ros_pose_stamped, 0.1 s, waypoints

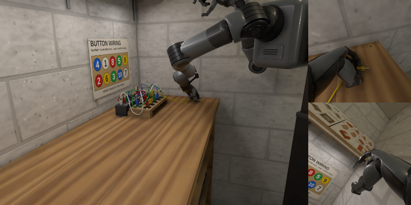R 531 59 1402, 68 46 -57, 47 33 82, 43, tips 17 6 119, 27 87 120, 6 44 75, -13 40 67. L 543 35 859, -39 -26 -88, -70 71 10, 0, tips 16 -34 107, 25 -55 108, 6 -44 67, -13 -41 58. Base. Camera -442 959 1226, 82 -50 -27, -53 -85 -2
right_pose: {position: {x: 0.5312, y: 0.0587, z: 1.4018}, orientation: {x: 0.410, y: 0.787, z: 0.407, w: 0.218}}
right_gripper: {position: 0.0427}
right_thumb: {thumb_x: 0.0169, thumb_y: 0.0061, thumb_z: 0.1192}
right_index: {index_x: 0.0273, index_y: 0.0866, index_z: 0.1204}
right_middle: {middle_x: 0.0056, middle_y: 0.0440, middle_z: 0.0746}
right_ring: {ring_x: -0.0131, ring_y: 0.0401, ring_z: 0.0667}
left_pose: {position: {x: 0.5429, y: 0.0346, z: 0.8592}, orientation: {x: 0.378, y: -0.894, z: 0.046, w: 0.236}}
left_gripper: {position: 0.0000}
left_thumb: {thumb_x: 0.0161, thumb_y: -0.0336, thumb_z: 0.1067}
left_index: {index_x: 0.0247, index_y: -0.0555, index_z: 0.1082}
left_middle: {middle_x: 0.0056, middle_y: -0.0441, middle_z: 0.0666}
left_ring: {ring_x: -0.0134, ring_y: -0.0410, ring_z: 0.0581}
base: {forward: 0.0000, left: 0.0000, turn_left: 0.000}

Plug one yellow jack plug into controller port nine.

right_pose: {position: {x: 0.5319, y: 0.0586, z: 1.4015}, orientation: {x: 0.411, y: 0.786, z: 0.406, w: 0.219}}
right_gripper: {position: 0.0438}
right_thumb: {thumb_x: 0.0166, thumb_y: 0.0057, thumb_z: 0.1191}
right_index: {index_x: 0.0269, index_y: 0.0865, index_z: 0.1198}
right_middle: {middle_x: 0.0056, middle_y: 0.0440, middle_z: 0.0747}
right_ring: {ring_x: -0.0132, ring_y: 0.0401, ring_z: 0.0668}
left_pose: {position: {x: 0.5429, y: 0.0347, z: 0.8612}, orientation: {x: 0.380, y: -0.893, z: 0.046, w: 0.236}}
left_thumb: {thumb_x: 0.0191, thumb_y: -0.0476, thumb_z: 0.1007}
left_index: {index_x: 0.0238, index_y: -0.0438, index_z: 0.1010}
left_middle: {middle_x: 0.0056, middle_y: -0.0440, middle_z: 0.0642}
left_ring: {ring_x: -0.0132, ring_y: -0.0409, ring_z: 0.0581}
base: {forward: 0.0000, left: 0.0000, turn_left: 0.001}
